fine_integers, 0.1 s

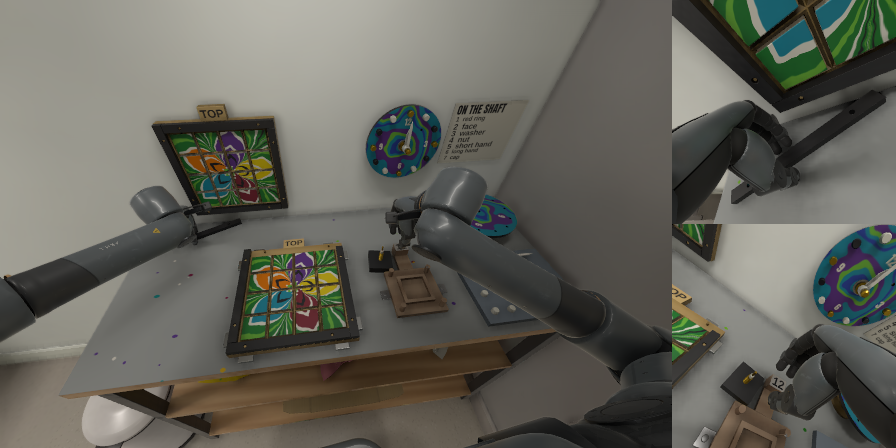R 491 -244 128, 1 2 -100, 99 -13 0, 29, tips 17 24 123, 26 70 125, 6 70 124, -13 40 67. L 716 288 17, 1 1 -100, -94 -33 -2, 29, tips 17 -24 123, 26 -70 125, 6 -69 124, -13 -40 67. Base. Camera 130 -18 547, 71 -15 -69, -21 -98 0
49061,-24433,12761,-23567,-20651,-240,2945,1695,2383,12337,2560,6971,12453,560,6985,12427,-1312,4040,6660,71575,28771,1665,-25499,18120,-137,2898,1667,-2382,12346,2557,-6953,12467,560,-6907,12417,-1308,-4006,6688,0,0,0

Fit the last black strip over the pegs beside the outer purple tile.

49121,-24405,12722,-23564,-20646,-226,2943,1686,2387,12340,2574,7031,12430,560,6941,12462,-1312,4069,6656,71574,28794,1440,-25501,18126,-119,2350,1665,-2781,12346,2557,-6553,12467,560,-6607,12417,-1311,-4004,6714,0,1,-1
